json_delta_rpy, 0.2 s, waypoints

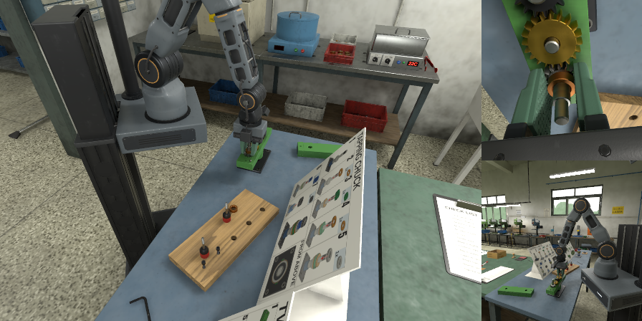R 304 -195 101, 0 0 -100, 82 -58 0, 23. Base. Camera 80 -898 645, 21 75 -63, 97 -26 1

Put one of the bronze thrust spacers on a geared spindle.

{"arm": {"position": {"x": 0.0, "y": 0.0, "z": -0.1}, "rotation": {"roll": 0.0, "pitch": 0.0, "yaw": 0.1}, "grip": 0.37}}
